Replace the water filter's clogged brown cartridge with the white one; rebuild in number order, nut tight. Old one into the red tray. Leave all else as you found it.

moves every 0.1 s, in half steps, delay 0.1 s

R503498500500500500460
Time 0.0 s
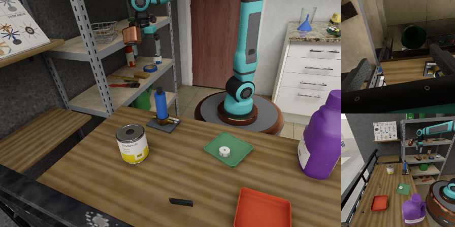C535 R462580499500600500595500468110

R505496496500502500460
R506492488500506500460
R511486471500516500467
R516478449500526500500
R522472424500538500500
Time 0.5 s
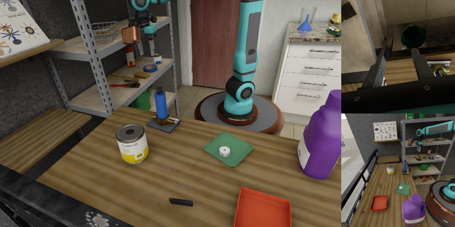C535 R463579495500600500593500462041

R529464401500548500500
R533462396498552501500
R533462399498550501500
R526468416498542501500
R521476438500532500500
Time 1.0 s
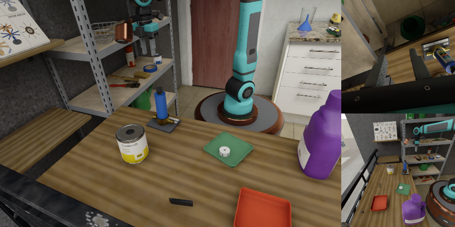C535 R468573478500600500577500436041

R512484460500520500500
R508490478
hold
hold
hold
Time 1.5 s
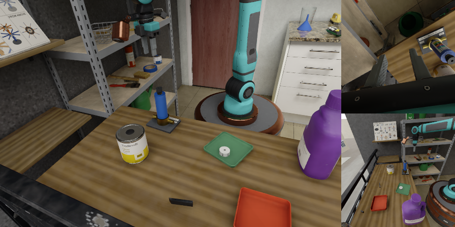C535 R469571472500600500571500430041

hold
hold
hold
R505496504
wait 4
R503498498500510500500
R504500489500524500500
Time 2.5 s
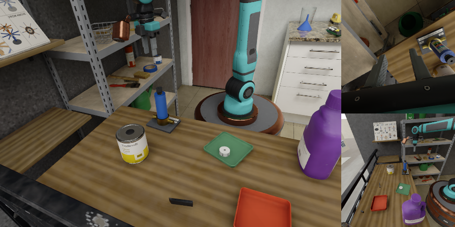C535 R470571472500600500571500430041

R507506477500550500500
R511512461500576500500
R513516449500602500500
R516520439498622501500
R515522435498634501500
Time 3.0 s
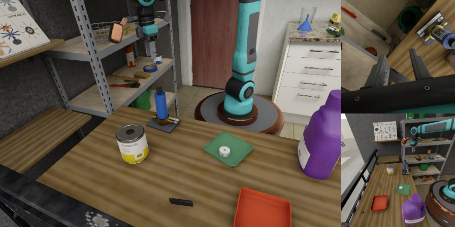C535 R471574464500600500523500403041

R517522431498638501500
R516522429500640500500
R516522429500642500500
R516524429500642500500
R517524431500642500500
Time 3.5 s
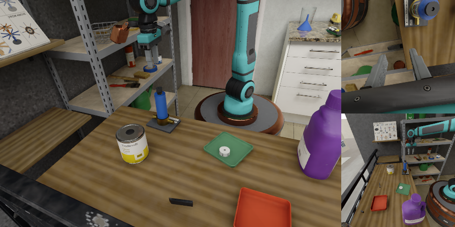C535 R473578453500600500445500416041

R519522430500642500500
R516522429500642500500
R516524429500642500500
R516524429500640500500
R515522435499632498500
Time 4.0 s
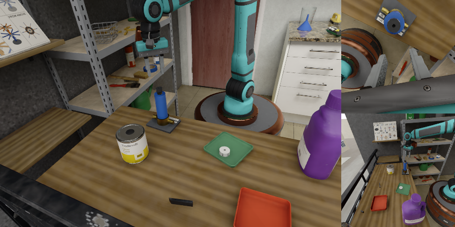C535 R476583439500600500400500492041

R515518441499618498500
R512514453499592498500
R510508467500566500500
R506504482500540500500
hold
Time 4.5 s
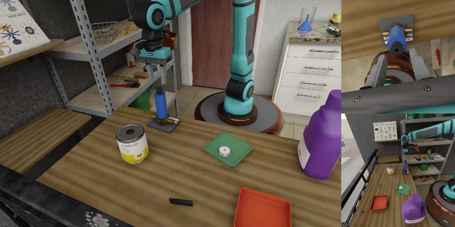C535 R478586431500600500413500549041

hold
hold
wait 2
R502508503
R502520503498502501500
R502536503
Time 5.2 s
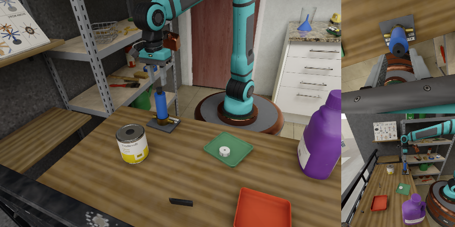C535 R478586430500600500415500553041

R502544503
R502542503500502500500
R502532503
hold
R503506500
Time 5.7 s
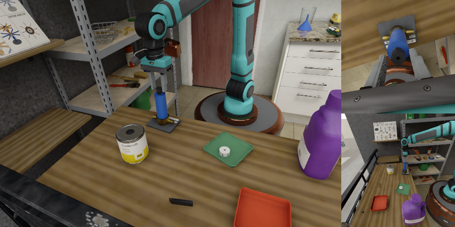C535 R478594431500600500416500554041

hold
R503500500500500500480
hold
hold
R503498500500500500493
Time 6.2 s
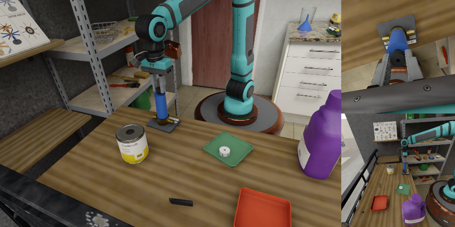C535 R478595431500600500416500554025

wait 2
R503498500500458500500
R503498500500414500500
R503498500500376500500
R503498500500358500500
R503498500500352500500
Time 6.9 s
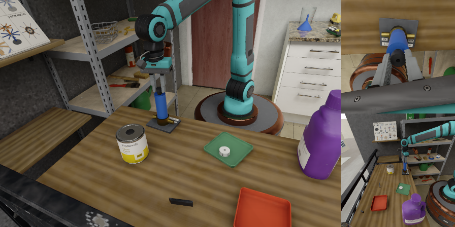C535 R478595431500600500400500508025

R503498500500350500500
R503498500500350500500
R503498500500350500500
R503498500500350500500
R503498500500350500500
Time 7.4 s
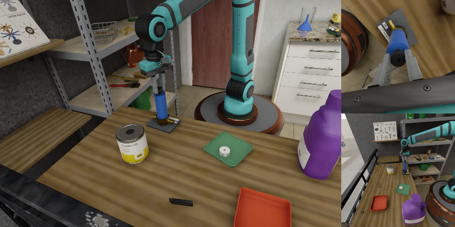C535 R478595431500600500437500422025

R503498500500350500500
R503498500500350500500
R503498500500350500500
R503498500500350500500
R503498500500350500500
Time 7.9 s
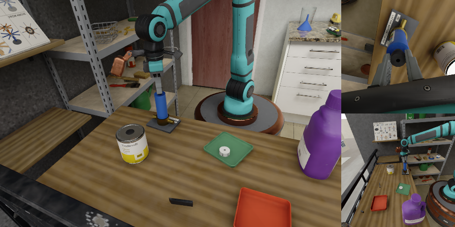C535 R478595431500600500528500404025

R503498500500350500500
R503498500500350500500
R503498500500350500500
R503498500500350500500
R503498500500350500500
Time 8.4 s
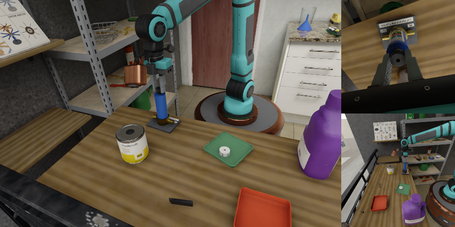C535 R478594431500600500595500468025

R503498500500350500500
R503498500500350500500
R503498500500350500500
R503498500500350500500
R503498500500350500500
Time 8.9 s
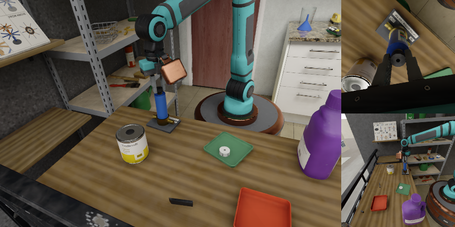C535 R478594431500600500580500560025

R503498500500350500500
R503498500500350500500
R503498500500350500500
R503498500500350500500
R503498500500356500500
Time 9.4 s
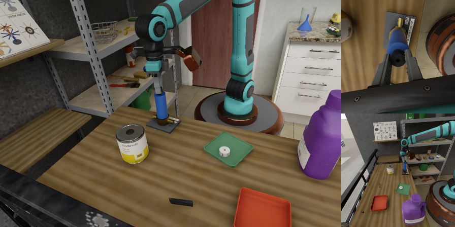C535 R478594431500600500497500600025

R503498500500392500500
R503498500500434500500
hold
hold
hold
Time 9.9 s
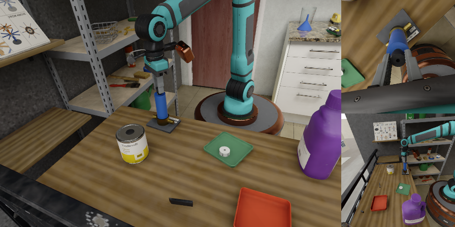C535 R478594431500600500451500587025

hold
R503498500500502500510
R503498500500512500508
R501498502500548500500
R502496503500590500500
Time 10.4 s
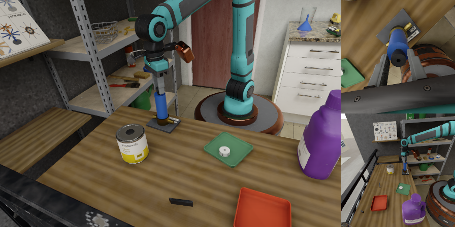C535 R478595430500600500460500592033

R502496503500626500500
R501496502500646500500
R503496500500656500500
R503498500498658501500
R503498500498660501500
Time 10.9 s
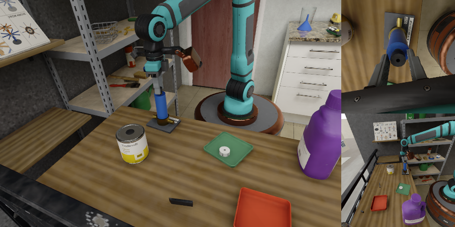C535 R478594431500600500541500591033

R501498502498660501500
R501496502500660500500
R501496502500660500500
R503496500500660500500
R504498502498660501500
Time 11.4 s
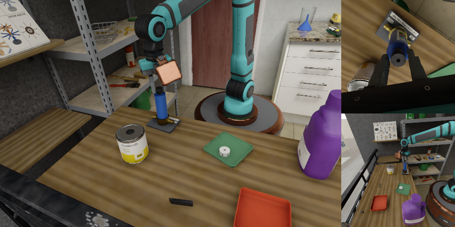C535 R478594431501600500599499512033

R504498502498660501500
R504498502500660503500
R501496502501660502500
R503496500501660502500
R501498502500660500500
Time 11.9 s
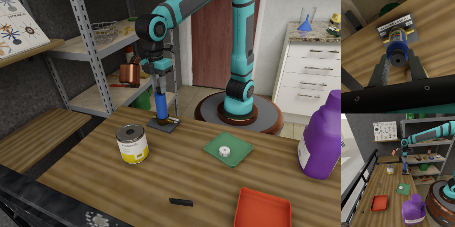C535 R478594431500600500561500421033

R503498500500660500500
R503498500500660500500
R503498500500660500500
R503496500501660502500
R501496502501660502500
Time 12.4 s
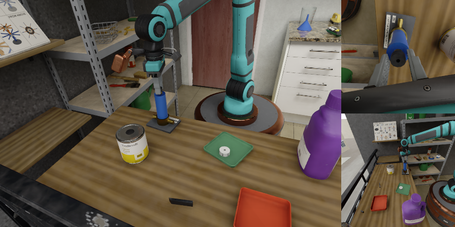C535 R478594431500600499464500407033

R501496502500660500500
R501498502500660500500
R503498500500660500500
R503498500502660499500
R503498500502660499500
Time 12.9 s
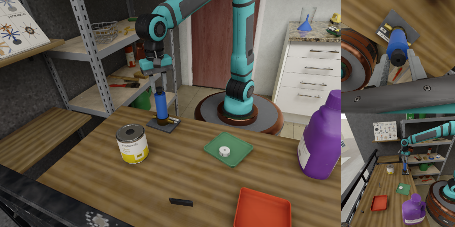C535 R478594431500600500402499482033

R501498502500652500500
R501498502500614500500
R501496502500570500500
hold
R503496500499510498488
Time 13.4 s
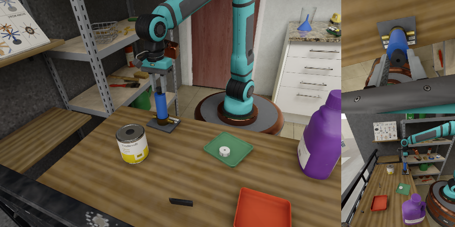C535 R478594431500600500413500550033

hold
hold
R503498500500500500500
R503498500500492500500
R503498500500454500494
R503498500500410500500
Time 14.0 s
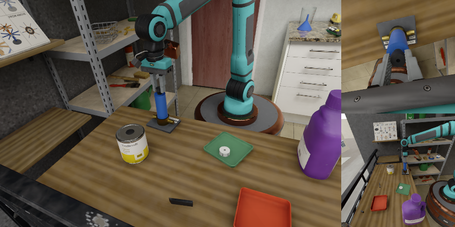C535 R478594431500600500412500547025

R504498502500372500500
R504498502500352500500
R503498500500344500500
R503498500500342500500
R501498502500340500500
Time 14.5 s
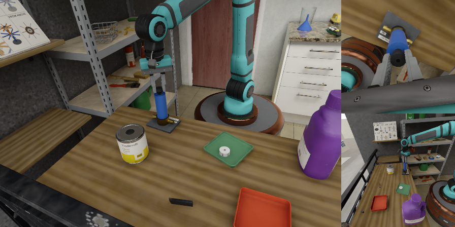C535 R478594431500600500412500452025

R501498502500340500500
R501498502500340500500
R503498500500340500500
R503498500500340500500
R503498500500340500500
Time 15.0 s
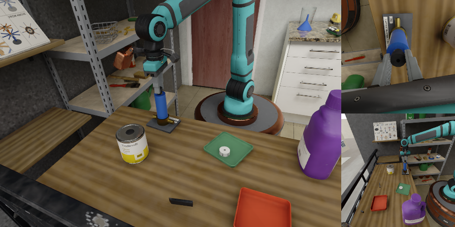C535 R478594431500600500496500400025

R503498500500340500500
R503498500500340500500
R503498500500340500500
R501498502500340500500
R503498500500340500500
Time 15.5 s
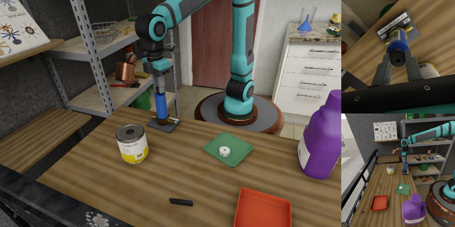C535 R478594431500600500577500436025

R503498500500340500500
R503498500500340500500
R503498500500340500500
R503498500500340500500
R503498500500340500500
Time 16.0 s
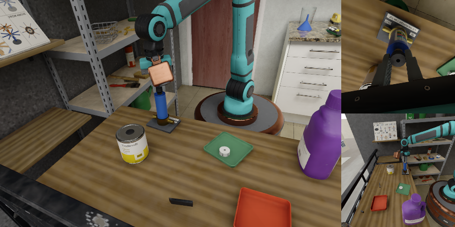C535 R478594431500600500594500533025

R503498500500340500500
R503498500500340500500
R503498500500340500500
R503498500500340500500
R503498500500340500500
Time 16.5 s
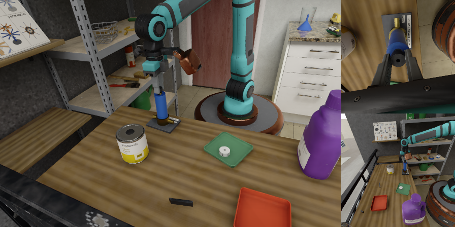C535 R478594431500600500520500598025

R503498500500346500500
R503498500500384500500
hold
hold
hold
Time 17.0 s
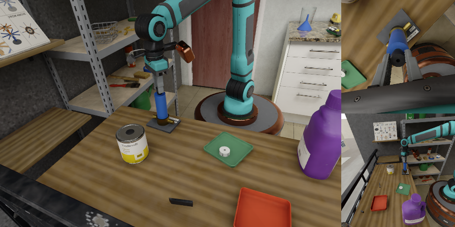C535 R478594431500600500452500588025

hold
hold
R503498500500502500510
R503498500500510500508
R504498502500546500500
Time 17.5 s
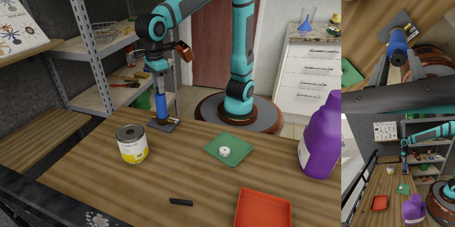C535 R478594430500600500452500588033

R502496503500588500500
R502496503498626501500
R501496502498648501500
R501496502498656501500
R503498500500660500500
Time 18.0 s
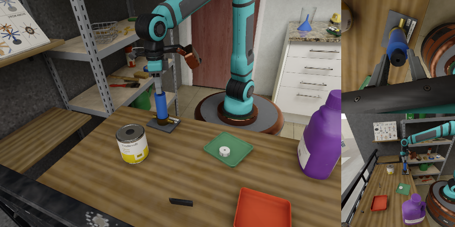C535 R478594431500600500522500598033

R503498500500660500500
R503498500500660500500
R501496502498660501500
R501496502498660501500
R501496502498660501500
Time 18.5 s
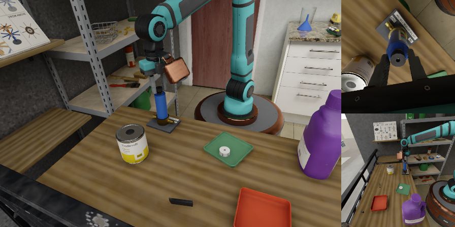C535 R478594431500600500595500532033

R503498500498660501500
R503498500498660501500
R504498502500660500500
R504496502500660500500
R504496502500660500500
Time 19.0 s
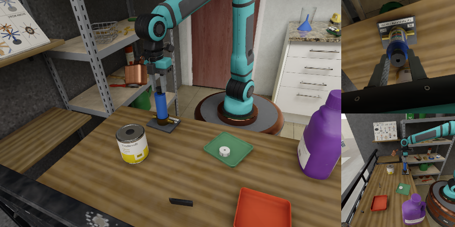C535 R478594431501600500576499435033

R503496500501660502500
R501498502501660502500
R501498502501660502500
R501498502500660500500
R503498500500660500500
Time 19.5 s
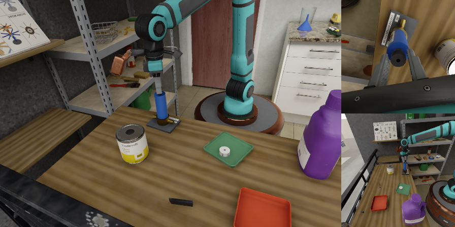C535 R478594431500600500474500404033

R503498500500660500500
R503498500500660500500
R503498500502660499500
R503496500502660499500
R501496502502660499500
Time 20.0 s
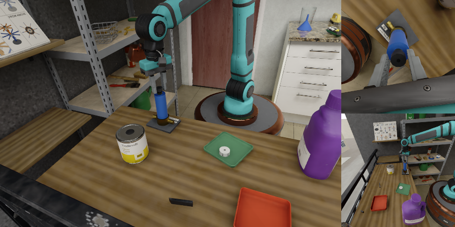C535 R478594431500600500404500473033

R501496502500660500500
R501498502500652500500
R503498500500614500500
R503498500
hold
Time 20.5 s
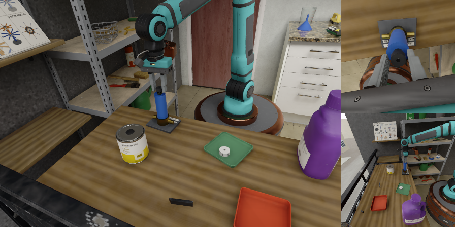C535 R478594431500600500412500547033

R501496502500510500488
hold
hold
hold
R503498500500492500500
R503496500500454500494
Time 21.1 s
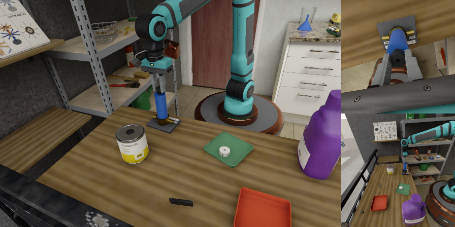C535 R478594431500600500414500551025

R503496500500410500500
R503496500500372500500
R501496502500352500500
R501496502500344500500
R501496502500342500500
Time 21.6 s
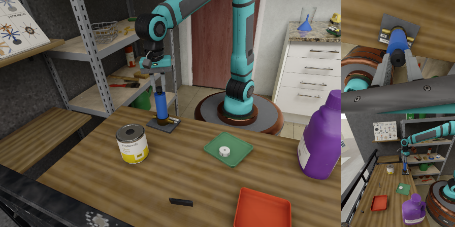C535 R478594431500600500402500481025

R501496502500340500500
R503496500500340500500
R503496500500340500500
R503496500500340500500
R501496502500340500500
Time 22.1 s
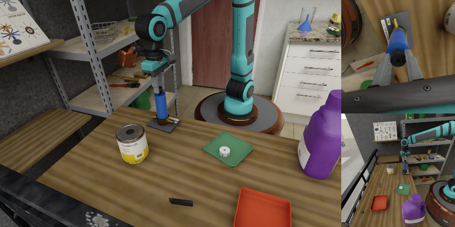C535 R478594431500600500475500403025

R501496502500340500500
R501496502500340500500
R501496502500340500500
R501496502500340500500
R503496500500340500500
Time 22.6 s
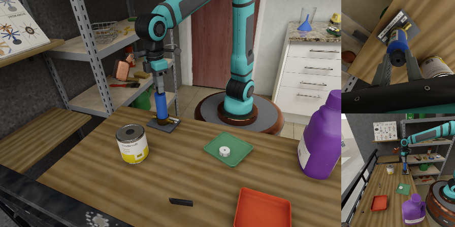C535 R478594431500600500563500422025

R503496500500340500500
R503496500500340500500
R503496500500340500500
R501496502500340500500
R501496502500340500500
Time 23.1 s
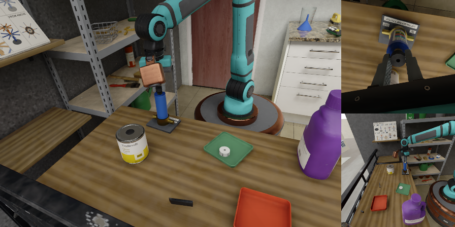C535 R478594431500600500599500513025

R501496502500340500500
R501496502500340500500
R503494500500340500500
R503494500500340500500
R503494500500340500500
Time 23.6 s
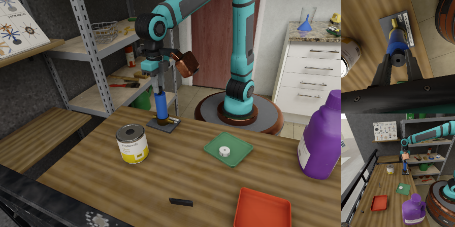C535 R478594431500600500540500592025

R503494500500340500500
R503492500500348500500
R503492500500386500500
R503492500500430500500
hold
